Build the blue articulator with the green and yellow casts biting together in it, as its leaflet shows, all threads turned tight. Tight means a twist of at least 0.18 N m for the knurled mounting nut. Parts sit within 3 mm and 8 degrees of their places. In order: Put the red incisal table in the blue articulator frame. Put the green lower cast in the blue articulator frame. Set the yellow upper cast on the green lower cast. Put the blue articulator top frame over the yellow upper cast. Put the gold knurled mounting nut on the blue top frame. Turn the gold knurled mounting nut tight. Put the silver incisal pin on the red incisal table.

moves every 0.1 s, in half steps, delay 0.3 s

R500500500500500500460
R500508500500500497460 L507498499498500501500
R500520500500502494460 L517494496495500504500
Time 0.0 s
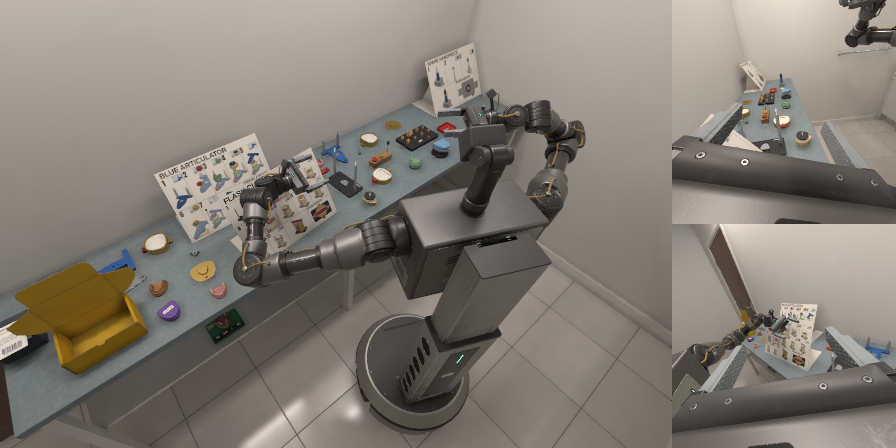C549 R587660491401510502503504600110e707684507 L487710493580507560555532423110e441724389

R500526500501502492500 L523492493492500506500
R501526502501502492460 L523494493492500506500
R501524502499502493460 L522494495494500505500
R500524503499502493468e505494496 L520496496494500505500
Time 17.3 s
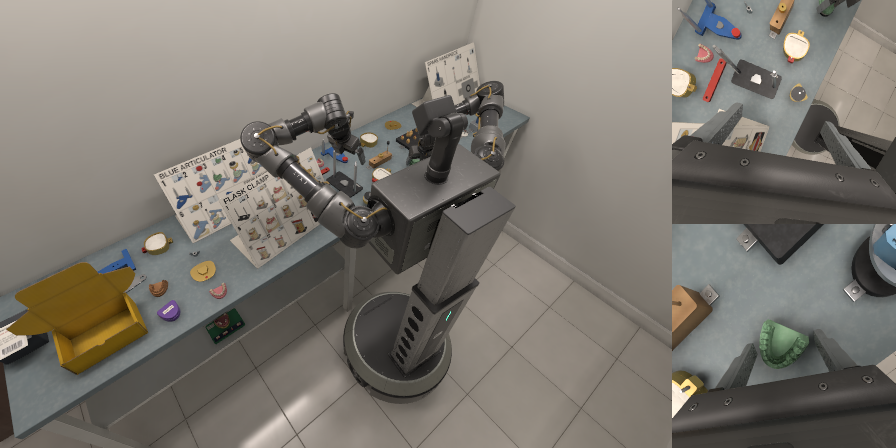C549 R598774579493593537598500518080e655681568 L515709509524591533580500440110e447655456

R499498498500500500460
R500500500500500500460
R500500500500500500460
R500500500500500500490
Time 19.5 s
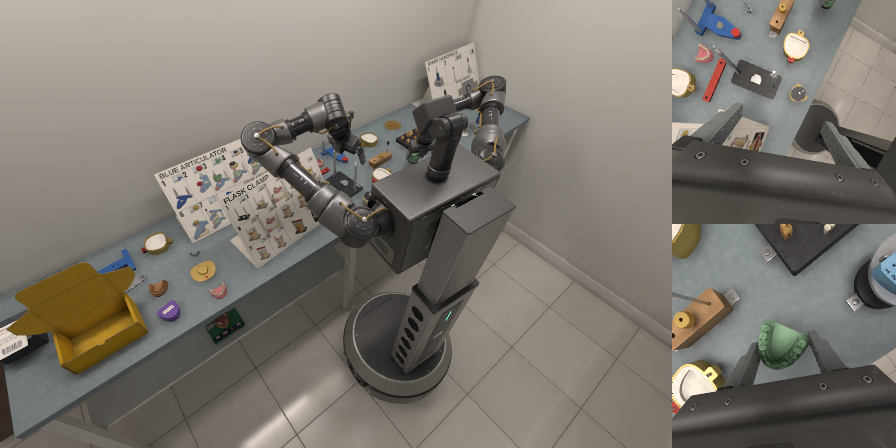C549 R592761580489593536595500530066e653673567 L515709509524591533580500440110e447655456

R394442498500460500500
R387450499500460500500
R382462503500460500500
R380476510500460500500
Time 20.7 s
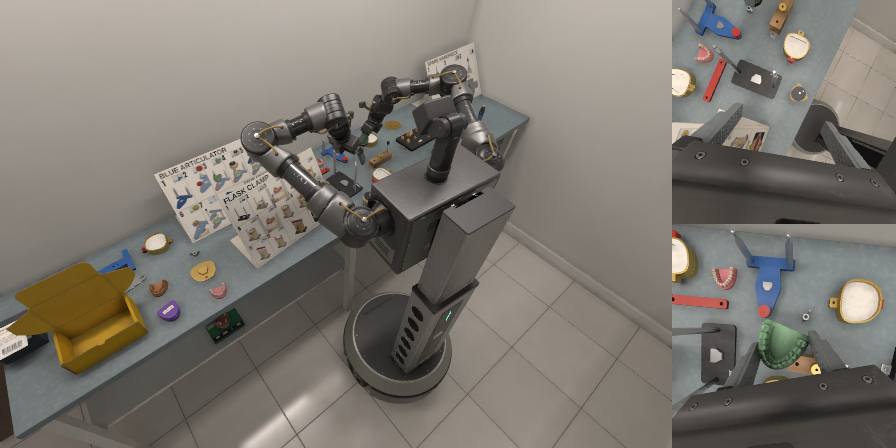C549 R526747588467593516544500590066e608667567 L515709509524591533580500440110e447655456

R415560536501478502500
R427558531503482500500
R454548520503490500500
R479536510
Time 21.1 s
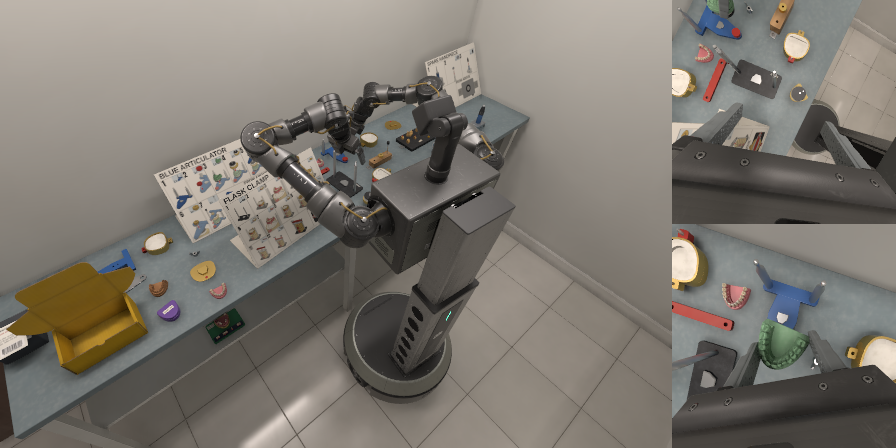C549 R507757595464593510527501596066e587677562 L515709509524591533580500440110e447655456

R500522506500500500500
hold
R503502500
hold
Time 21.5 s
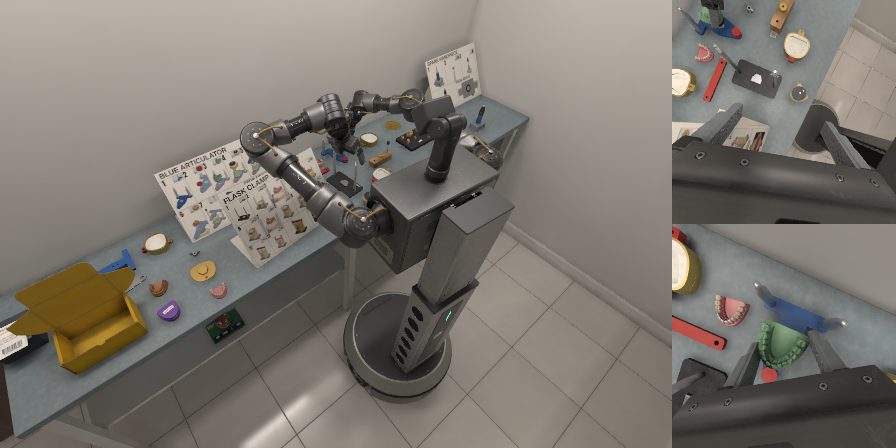C549 R501765598464593509522500597066e578685558 L515709509524591533580500440110e447655456

hold
hold
hold
hold
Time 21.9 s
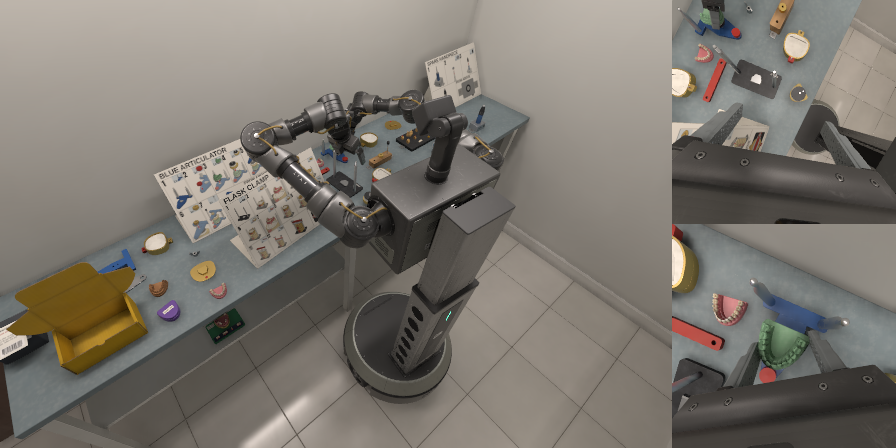C549 R501766598464593508522500597066e577685557 L515709509524591533580500440110e447655456

hold
R502508499500502500500
R502516499
R502522499498502501500
R501518502
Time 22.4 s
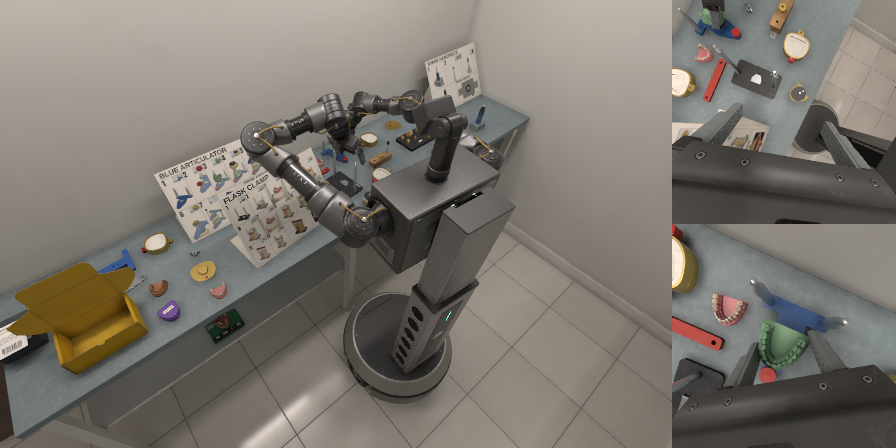C549 R501766598464593509523500597066e577685558 L515709509524591533580500440110e447655456

R501516502
R500512500
R500508497
hold
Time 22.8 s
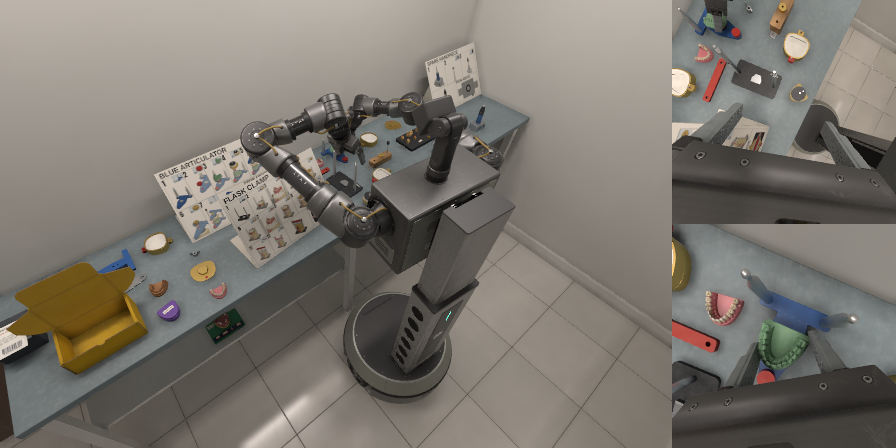C549 R502770598464593508524501597066e577688558 L515709509524591533580500440110e447655456

hold
R500502500
hold
hold
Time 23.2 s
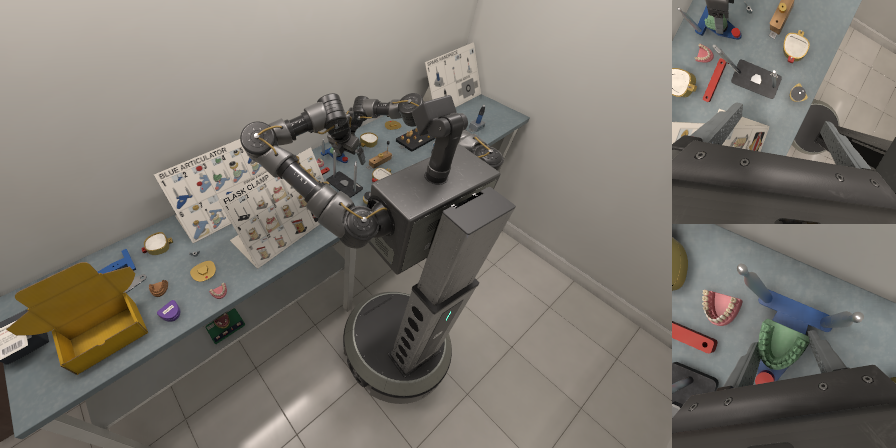C549 R502771598463593509524500597066e578689558 L515709508524591533580500440110e447655456

R500502500500500500512
hold
hold
hold
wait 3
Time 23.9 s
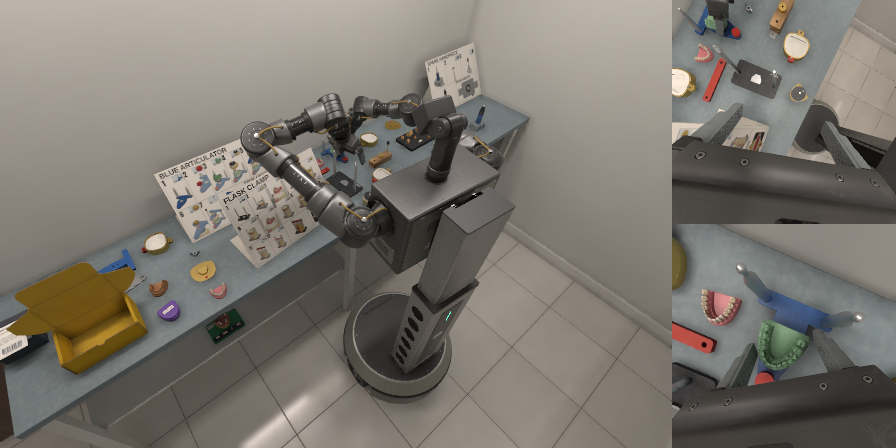C549 R502771598464593508523500597078e578689558 L515709509524591533580500440110e447655456

hold
R500494500 L495488504e501482489
R500486500 L487474509e502464475
R500472500 L470450517500496500500e507440455
R502462499 L453436525500492500500e509430443
R500450500 L427432528500486500500e508432435
R505448496500502500487 L408446528500480500500e502452443
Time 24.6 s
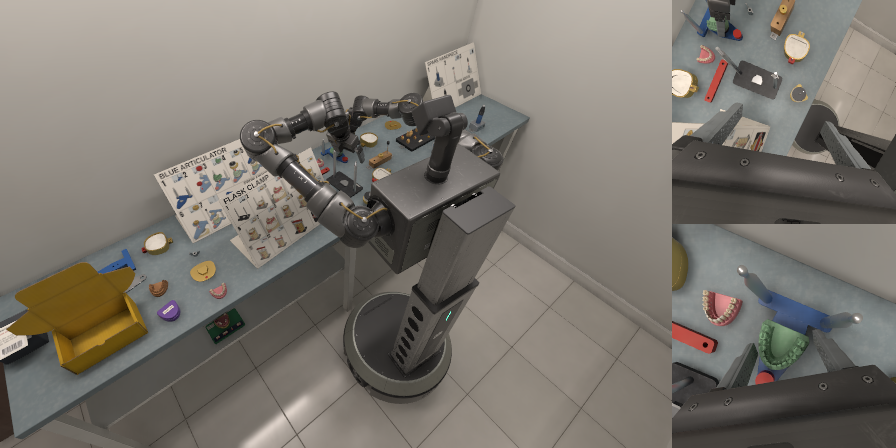C549 R502770598464593508523500597078e578687558 L513706510524591533580500440110e447649451

R517450483500506497500 L397470527500474500500e492480457
R538454465499510493500 L400490524500472500500e487498472
R563456447497516490500 L422502516500476500500e491500477
R579456433495520488500e571440521 L451504510501484502500e499490480
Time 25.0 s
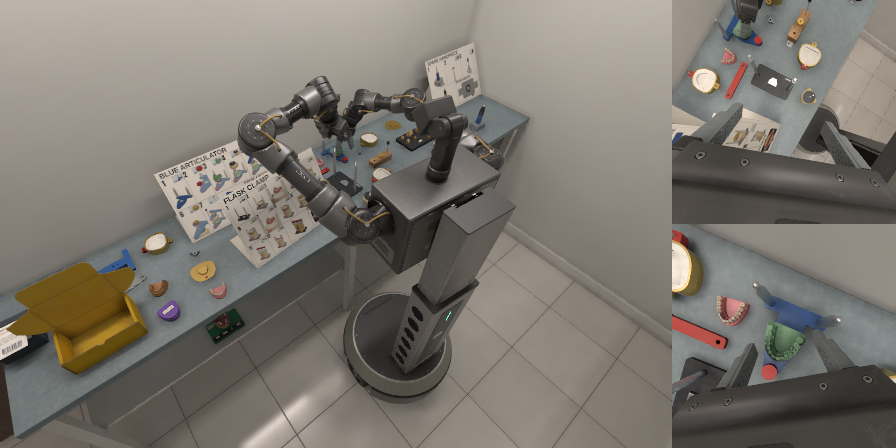C549 R502760598463593509524500597078e581680559 L499694515521591535586500449110e448639440

R589464422494524487500 L480504504501490502500
R591472415494526487500 L496500501501496502500
R587486413492528488500
R584496410492528488500
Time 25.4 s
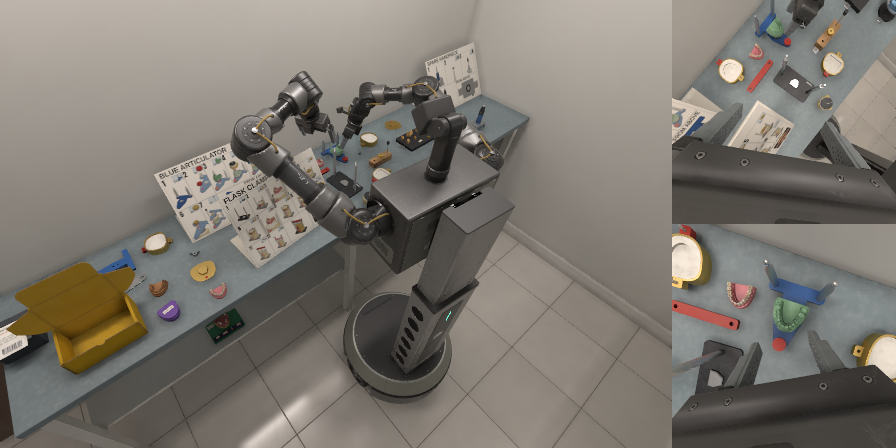C549 R514752587471595511535500594065e594669563 L484694519516591537592499462110e447638437

R579502404491530487500
R574508398491532487500e513478497 L500500500
R561510390490534488500e494466487
R552512385490536488500e477468483
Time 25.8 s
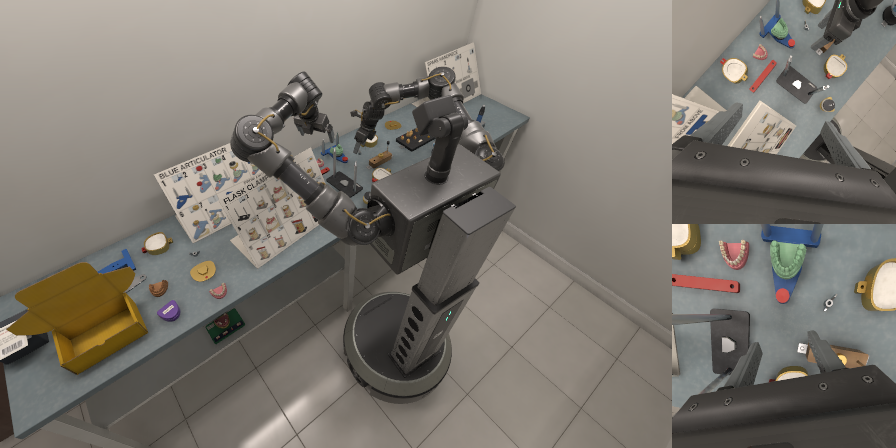C549 R531749570480597512552500585065e604665565 L484694519515591538593500463110e447638437

R535514381488536486500e459484482
R523516378487538488500e443498480
R501518378487538490500e427502473
R486518381488538492500e415512467
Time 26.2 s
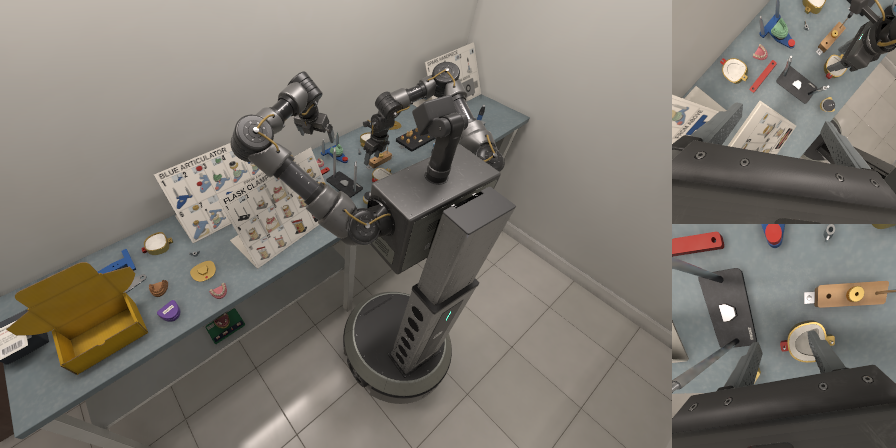C549 R542750549490599510570500571065e601660562 L484694518515591538593500463110e447638437

R472518390488536492500e413518466
R466520408489530493500e423520465
R475526443493518495500e448524479
R489530475497508500500e472526492
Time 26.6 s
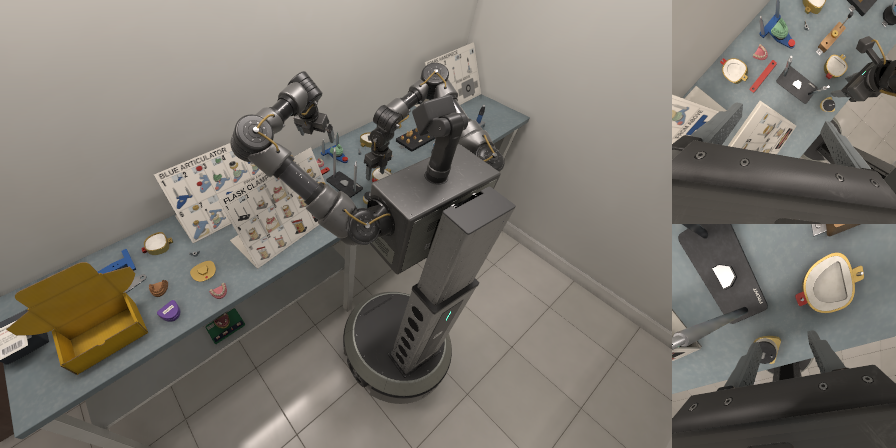C549 R542754525498600504586500551065e586661557 L484694519515591538593500463110e447638437

R499522496
R501512502
R500504500500500500500
hold
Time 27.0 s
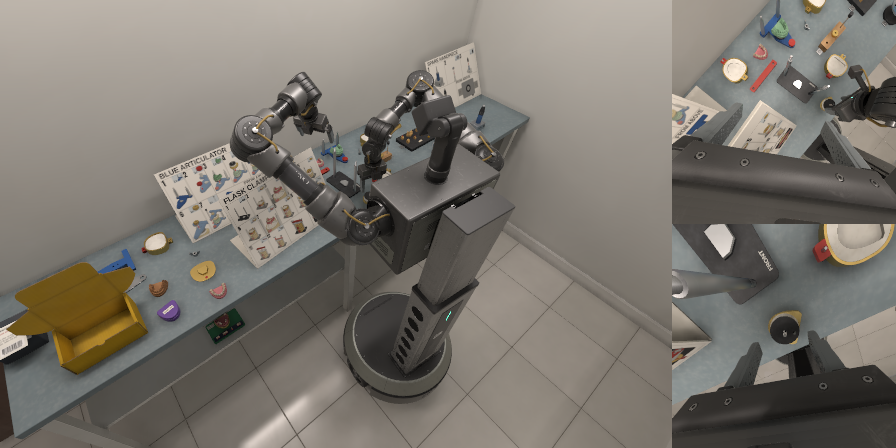C549 R538759515500600500591500541065e578666554 L484694518515591538593500463110e447638437

hold
hold
hold
hold
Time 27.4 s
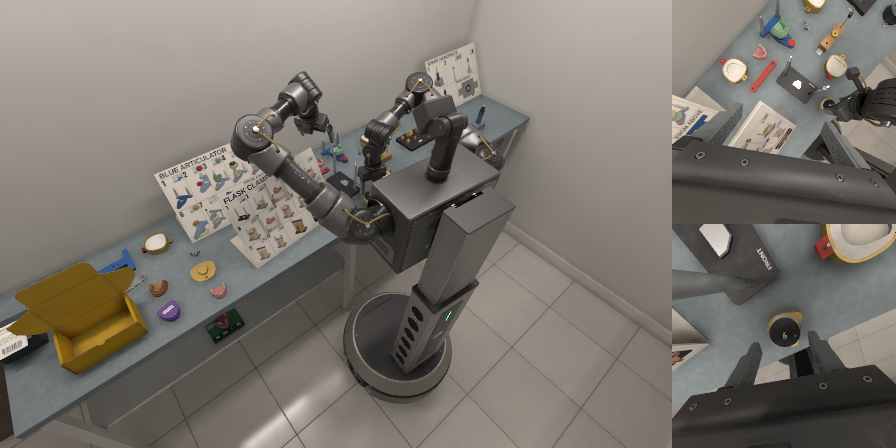C549 R538760515500600500591500540065e578666554 L484694518515591538593500463110e447638437

hold
R500508500
R501516502
R503528503500502500500
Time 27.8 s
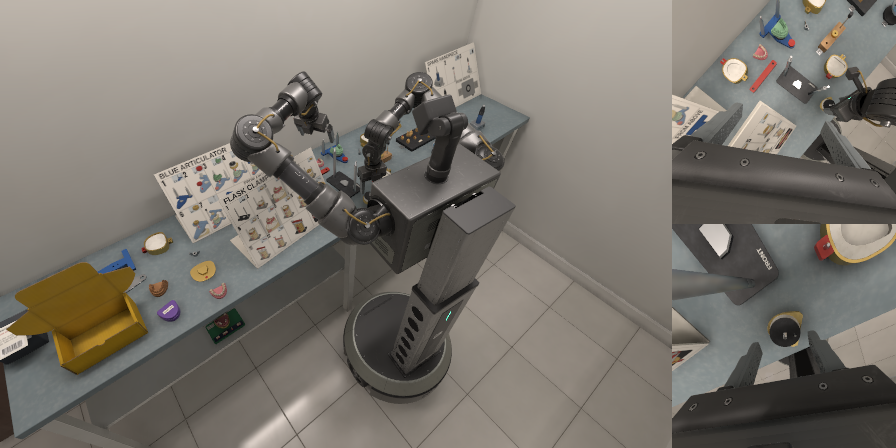C549 R538760515500600500591500540065e578666554 L484694519515591538593500463110e447638437

R503534503
R501534502
R502530499
R500524500
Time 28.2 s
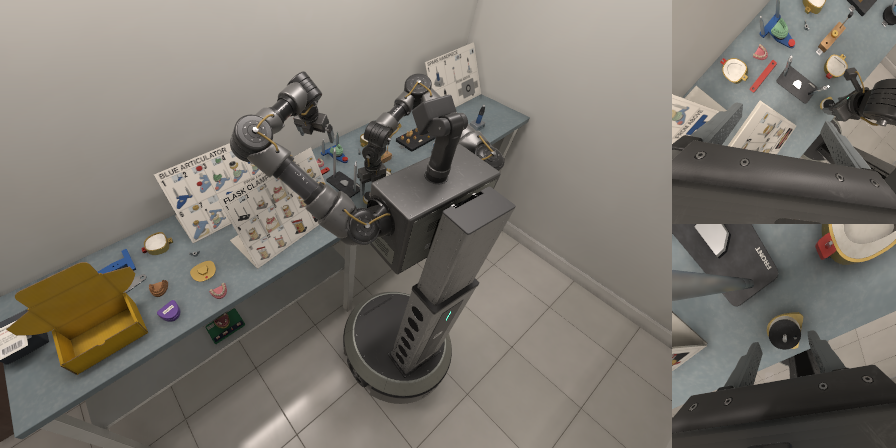C549 R538764516500600500592500540065e577670555 L484694519515591538593500463110e447638437

R500520500
R500512500
hold
hold
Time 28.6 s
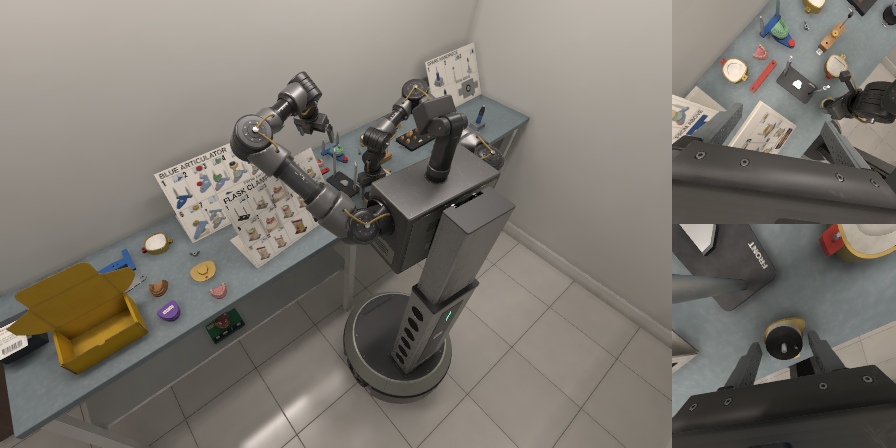C549 R538769516500600500592500540065e576674555 L484694519515591538593500463110e447638437

R500498500500500500460
R500498500500500500460
R500500500500500500460
R500500500500500500460
R500500500500500500490
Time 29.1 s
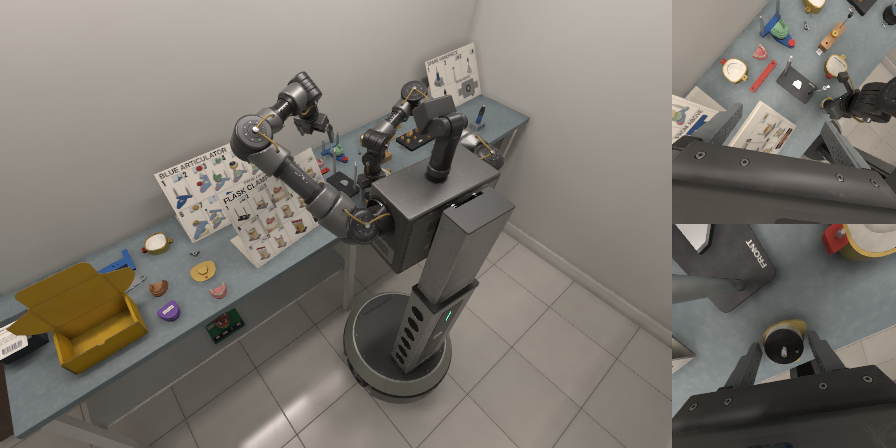C549 R538770516500600500592500540064e576675555 L484694519515591538593500463110e447638437

R500500500500500500490
R500500500500500500490
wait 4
R500494500498502501500
R502488499
R502478499
R503468500500498500500
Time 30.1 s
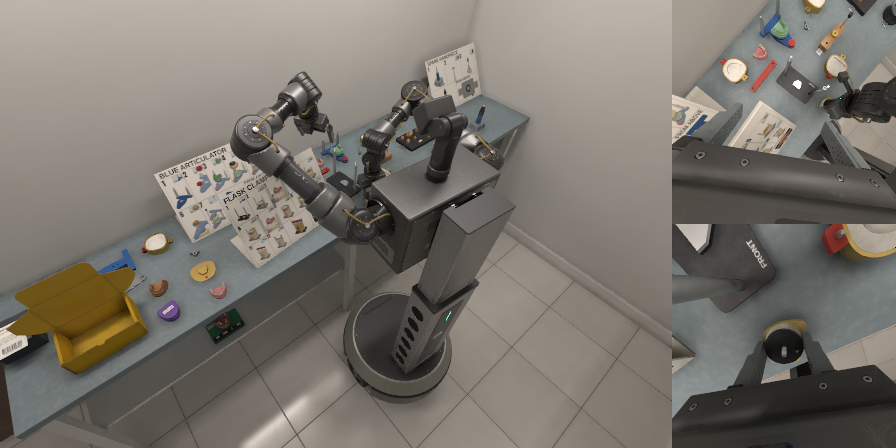C549 R538770516500600500592500540049e576675555 L484694519515591538593500463110e447638437

R511452509500490500500
R520436520500480500500
R531420534501472502500
R540414544503466500500e574428513
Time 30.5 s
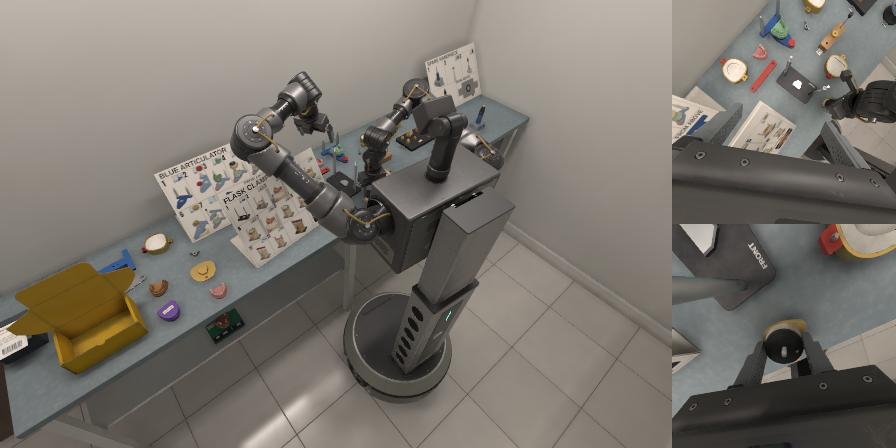C549 R539765516500600500592501540049e579670556 L484694519515591538593500463110e447638437

R547414555503462500500e586428511
R550418562503460500500e597430509
R554424567501460502500e605428503
R555428568503460503500e608436497
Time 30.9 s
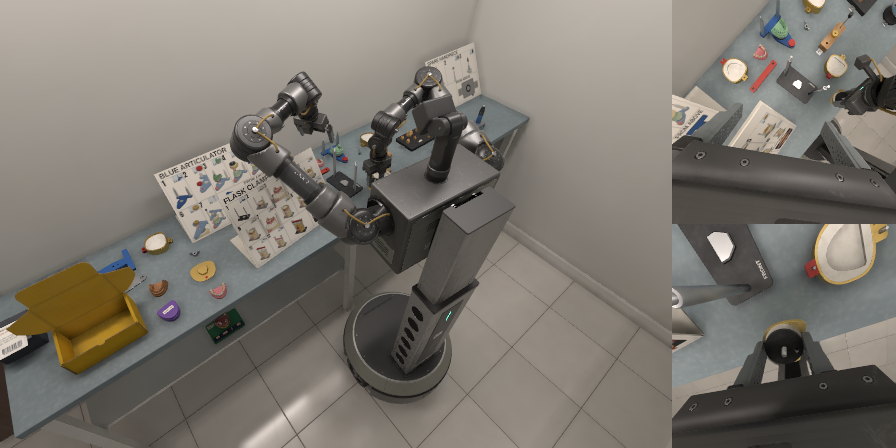C549 R545750523499600501582501557049e593657558 L484694519515591538593500463110e447638437

R558430571503460503500e610450496
R558432571503460503500e607466496
R560432570501462502500e601462486
R558432569501462502500e594456475
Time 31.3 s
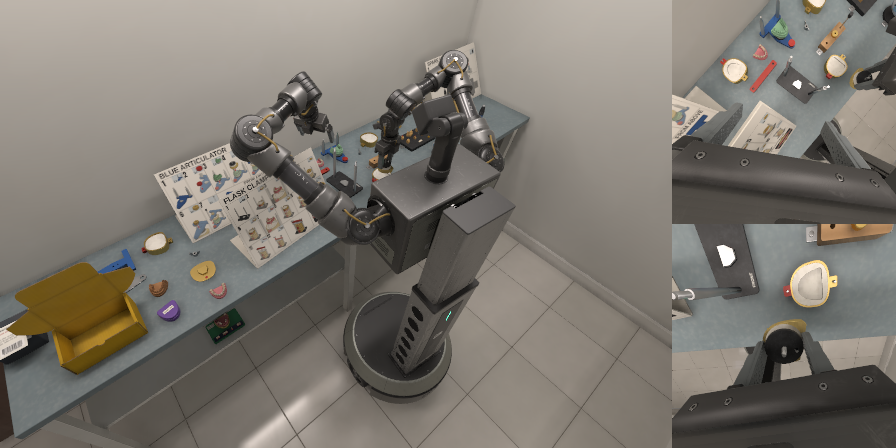C549 R556735536497600502563501578049e614645559 L484694519515591538593500463110e447638437

R556432560501462502500e585462473
R550436549501466502500
R538450536501474502500
R524468525501484502500e530482483
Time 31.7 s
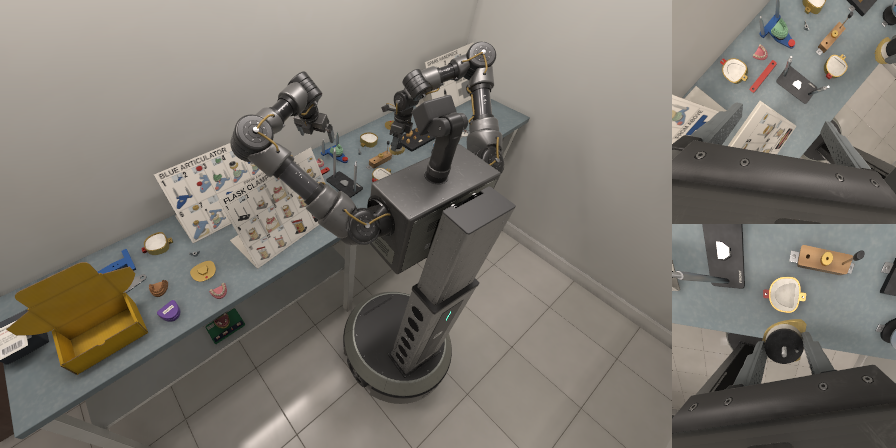C549 R567722550495600501541501591049e633638555 L484694519515591538593500463110e447638437

R510486512
R503494503
R499498498502500499500
hold
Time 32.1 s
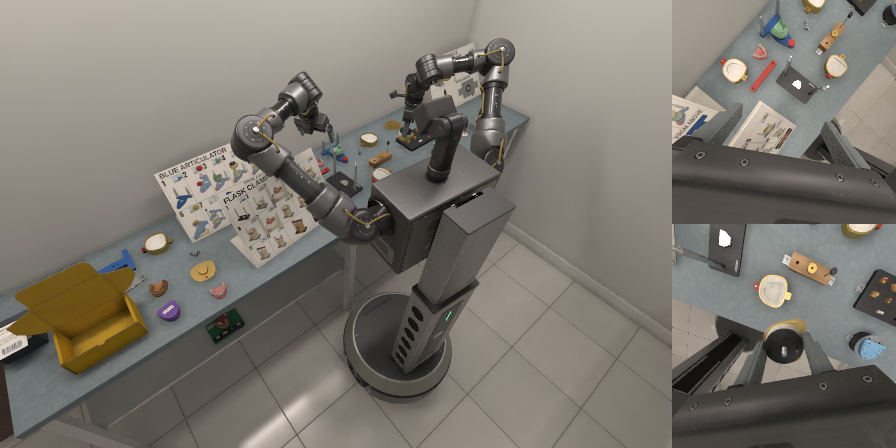C549 R574713557493600501526501597049e641634552 L484694519515591538593500463110e447638437

hold
B500500504
B500500516
B500500533
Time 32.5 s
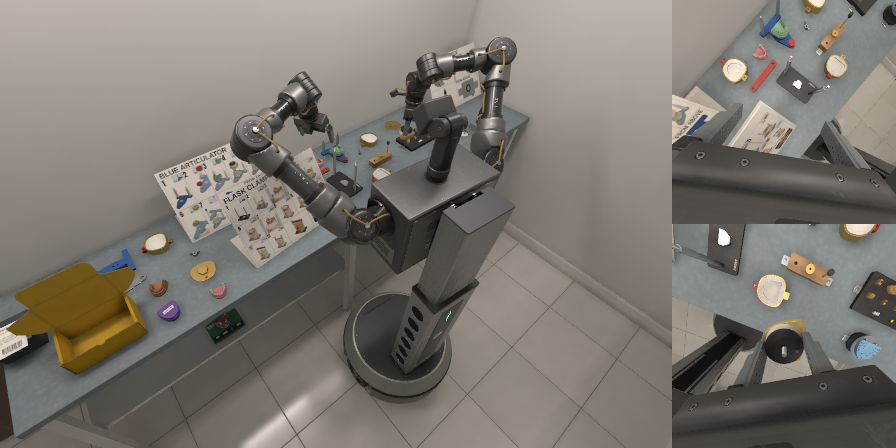C549 R574713557494600501526500597049e640634552 L484694519515591538593500463110e447638437

L496500495 B500500550
R495498497 B500500562
R495498497 L495500494 B500500569
R497498497500498500500 B500500571
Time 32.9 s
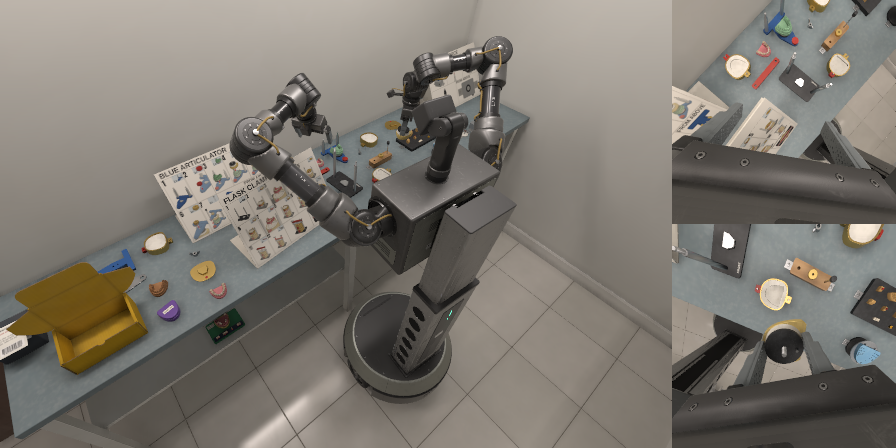C549 R567713556493600501520501598049e630634556 L480694513513591538595500468110e446638426

B499500565
B499500557
B499500545
B499500528
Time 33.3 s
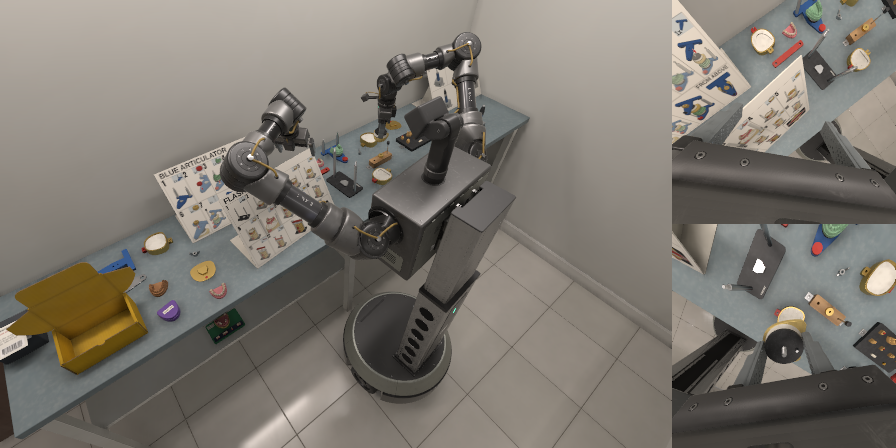C549 R541713550494600500500500600049e604634563 L464694490505591540599500487110e449638399

R503500503
L502500506
R505500503498502501500
hold
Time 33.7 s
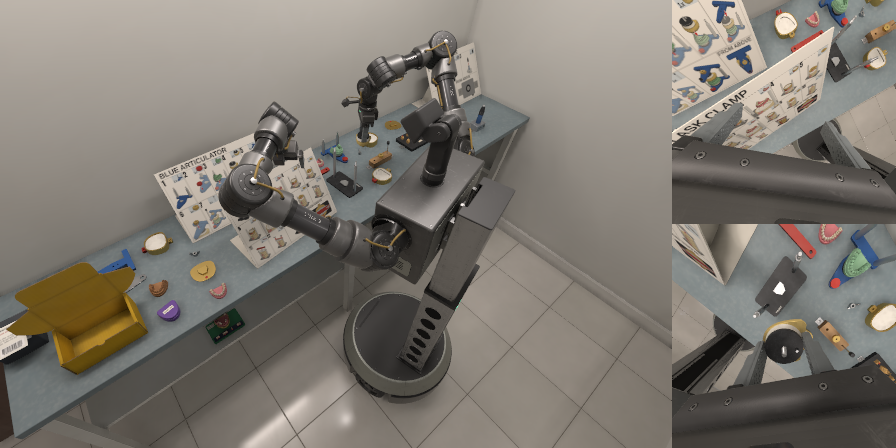C549 R527713544494600499488500599049e591634564 L457694476501591541600500499110e452638386

hold
hold
R498506507501496502500
R498516520500490503500
